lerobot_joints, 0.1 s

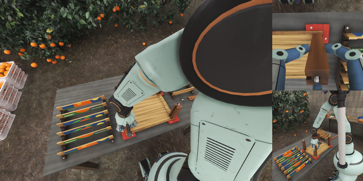R joints -31 9 135 -7 29 -22, 266 168 135, -1 0 -100, 51 86 -1, 35, tips 0 -26 147, 21 13 147, -22 12 146. Torso joints 277. Base. Head -18 52. Camera 44 186 721, 59 -20 -79, -32 -95 0
{"j1.pos": -30.8, "j2.pos": 9.3, "j3.pos": 135.5, "j4.pos": -7.5, "j5.pos": 29.3, "j6.pos": -22.0, "grip.pos": 24, "thumb_x.pos": 0.0, "thumb_y.pos": -26.0, "thumb_z.pos": 146.6, "index_x.pos": 21.2, "index_y.pos": 12.6, "index_z.pos": 147.0, "middle_x.pos": -22.0, "middle_y.pos": 12.0, "middle_z.pos": 146.5, "t1.pos": 277.3, "forward.pos": 0.0, "left.pos": 0.0, "turn_left.pos": 0.0, "pan.pos": -18.5, "tilt.pos": 51.9}

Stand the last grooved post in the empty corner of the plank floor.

{"j1.pos": -30.6, "j2.pos": 11.1, "j3.pos": 135.9, "j4.pos": -8.0, "j5.pos": 26.9, "j6.pos": -21.5, "grip.pos": 14, "thumb_x.pos": 0.0, "thumb_y.pos": -21.0, "thumb_z.pos": 144.9, "index_x.pos": 17.1, "index_y.pos": 7.9, "index_z.pos": 145.0, "middle_x.pos": -20.3, "middle_y.pos": 10.6, "middle_z.pos": 145.9, "t1.pos": 277.4, "forward.pos": 0.1, "left.pos": -0.2, "turn_left.pos": 0.0, "pan.pos": -18.4, "tilt.pos": 51.9}
